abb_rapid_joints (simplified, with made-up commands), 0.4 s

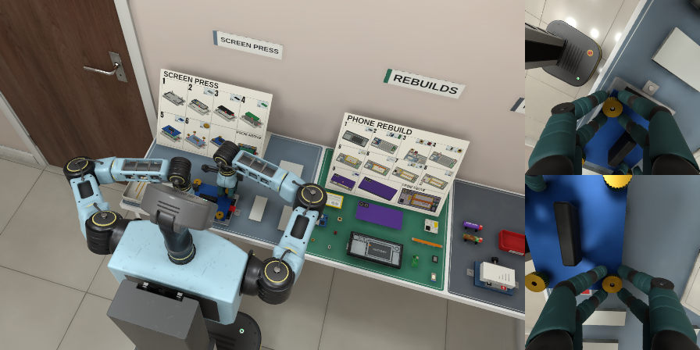R joints 82 13 -88 90 -98 90 -106, 441 18 50, 0 0 -100, 100 5 0, 13, tips 18 -15 131, 19 15 131, -19 14 131, -19 -15 131. L joints 66 50 -75 132 -104 98 110, 339 136 50, 0 0 -100, 86 51 0, 13, tips 19 15 131, 19 -15 131, -19 -15 131, -19 15 131. Torso joints 674. Base. Camera -315 -275 1399, 53 12 -84, 27 -96 3
T_ROB_R: MoveAbsJ [82.3,13.5,-88.4,90.3,-97.6,89.7,-106.1], v10, fine, tool0;
T_ROB_R: g_MoveTo 13.2;
T_ROB_R: Set_thumb [18.3,-14.6,131.2];
T_ROB_R: Set_index [18.6,14.8,130.8];
T_ROB_R: Set_middle [-18.6,14.4,131.3];
T_ROB_R: Set_ring [-18.6,-14.6,131.1];
T_ROB_L: MoveAbsJ [65.9,49.8,-74.8,132.2,-103.8,97.6,109.8], v10, fine, tool0;
T_ROB_L: g_MoveTo 12.9;
T_ROB_L: Set_thumb [18.7,14.6,131.2];
T_ROB_L: Set_index [18.6,-14.5,130.9];
T_ROB_L: Set_middle [-18.6,-14.9,131.2];
T_ROB_L: Set_ring [-18.6,15.1,131.1];
Set_torso [673.7];
Set_base [0.0,0.0,0.0];

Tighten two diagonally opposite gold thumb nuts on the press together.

T_ROB_R: MoveAbsJ [83.6,13.5,-89.8,90.4,-96.4,88.6,-148.2], v20, fine, tool0;
T_ROB_R: g_MoveTo 13.5;
T_ROB_R: Set_thumb [18.3,-15.3,131.0];
T_ROB_R: Set_index [18.6,14.9,130.8];
T_ROB_R: Set_middle [-18.6,14.6,130.9];
T_ROB_R: Set_ring [-18.6,-15.1,130.6];
T_ROB_L: MoveAbsJ [63.4,49.2,-72.4,132.0,-104.8,99.2,151.7], v30, fine, tool0;
T_ROB_L: g_MoveTo 13.0;
T_ROB_L: Set_thumb [18.7,15.1,131.1];
T_ROB_L: Set_index [18.6,-14.2,131.1];
T_ROB_L: Set_middle [-18.6,-14.8,131.2];
T_ROB_L: Set_ring [-18.6,15.8,131.0];
